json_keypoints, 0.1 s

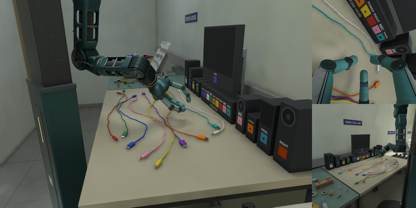R 314 -227 927, 62 -51 -59, -32 -86 40, 31, tips 0 -24 153, 21 12 152, -21 12 152. Base. Camera -306 -849 1210, 58 75 -30, 79 -62 -3
{"arm": {"points": [239.0, -165.2, 997.4, 322.0, -205.0, 916.4, 305.6, -248.6, 937.0], "thumb": [0.0, -23.8, 152.8], "index": [20.6, 11.9, 152.5], "middle": [-20.6, 11.9, 152.4]}, "base": [0.0, 0.0, 0.000]}

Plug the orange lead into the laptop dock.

{"arm": {"points": [232.9, -179.1, 991.3, 308.2, -232.3, 910.3, 284.8, -272.4, 930.8], "index": [20.7, 11.4, 153.0], "middle": [-20.7, 11.4, 153.0]}}
